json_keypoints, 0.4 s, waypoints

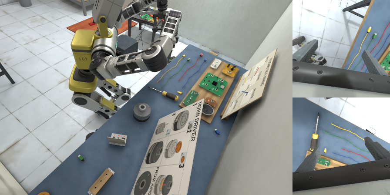R 399 -61 985, 0 0 -100, 0 100 0, 110. L 426 263 978, 22 -4 -97, 82 -53 21, 110. Base. Camera 181 -849 1538, 11 63 -77, 99 -6 10
{"right": {"points": [398.9, -61.2, 1104.5, 398.9, -126.1, 984.5, 399.0, 3.9, 984.6]}, "left": {"points": [399.3, 267.2, 1094.5, 479.6, 228.8, 991.1, 372.4, 297.2, 964.1]}, "base": [0.0, 0.0, 0.000]}

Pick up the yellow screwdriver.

{"right": {"points": [398.6, -61.4, 1104.7, 398.7, -126.2, 984.7, 398.8, 3.8, 984.8]}, "left": {"points": [399.0, 266.6, 1094.9, 479.5, 228.3, 991.6, 372.4, 296.7, 964.4]}, "base": [0.1, 0.0, -0.242]}
